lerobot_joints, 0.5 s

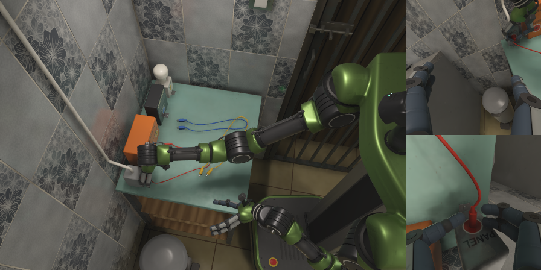R joints -7 46 55 -20 -97 -76, 755 -132 820, 20 35 -92, 9 92 37, 24, tips 0 -21 130, 12 20 131, -12 20 130. L joints -35 -20 143 0 -65 73, 467 54 951, 97 7 -25, -8 -83 -55, 126, tips 0 75 145, 12 -74 147, -12 -74 147. Torso joints 518. Base. Camera 487 353 2156, 2 -46 -89, -100 0 -2
{"right_j1.pos": -6.8, "right_j2.pos": 45.8, "right_j3.pos": 54.9, "right_j4.pos": -19.7, "right_j5.pos": -96.7, "right_j6.pos": -75.9, "right_grip.pos": 19, "right_thumb_x.pos": 0.0, "right_thumb_y.pos": -21.3, "right_thumb_z.pos": 129.7, "right_index_x.pos": 11.5, "right_index_y.pos": 20.1, "right_index_z.pos": 130.7, "right_middle_x.pos": -11.5, "right_middle_y.pos": 19.8, "right_middle_z.pos": 130.4, "left_j1.pos": -35.4, "left_j2.pos": -20.4, "left_j3.pos": 142.6, "left_j4.pos": -0.4, "left_j5.pos": -65.0, "left_j6.pos": 72.5, "left_grip.pos": 100, "left_thumb_x.pos": 0.0, "left_thumb_y.pos": 75.2, "left_thumb_z.pos": 145.4, "left_index_x.pos": 11.5, "left_index_y.pos": -74.1, "left_index_z.pos": 146.5, "left_middle_x.pos": -11.5, "left_middle_y.pos": -74.1, "left_middle_z.pos": 146.5, "t1.pos": 518.1, "forward.pos": 0.0, "left.pos": 0.0, "turn_left.pos": 0.0}

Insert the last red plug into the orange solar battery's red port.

{"right_j1.pos": -6.1, "right_j2.pos": 39.5, "right_j3.pos": 70.0, "right_j4.pos": -21.5, "right_j5.pos": -100.7, "right_j6.pos": -78.7, "right_grip.pos": 20, "right_thumb_x.pos": 0.0, "right_thumb_y.pos": -22.3, "right_thumb_z.pos": 129.8, "right_index_x.pos": 11.5, "right_index_y.pos": 19.9, "right_index_z.pos": 131.1, "right_middle_x.pos": -11.5, "right_middle_y.pos": 20.4, "right_middle_z.pos": 131.1, "left_j1.pos": -35.4, "left_j2.pos": -20.4, "left_j3.pos": 142.7, "left_j4.pos": -0.4, "left_j5.pos": -65.0, "left_j6.pos": 72.6, "left_grip.pos": 100, "left_thumb_x.pos": 0.0, "left_thumb_y.pos": 75.2, "left_thumb_z.pos": 145.4, "left_index_x.pos": 11.5, "left_index_y.pos": -74.1, "left_index_z.pos": 146.5, "left_middle_x.pos": -11.5, "left_middle_y.pos": -74.1, "left_middle_z.pos": 146.5, "t1.pos": 518.1, "forward.pos": 0.1, "left.pos": 0.0, "turn_left.pos": 0.0}
